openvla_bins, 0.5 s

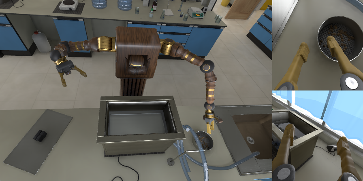R -328 -61 724, 66 67 -34, -74 49 -46, 100. L 594 315 1079, 18 95 25, -75 29 -59, 44. Camera 1080, 10 -61 -79

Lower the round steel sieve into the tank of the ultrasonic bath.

127 132 133 128 128 128 255 128 132 132 128 128 128 112
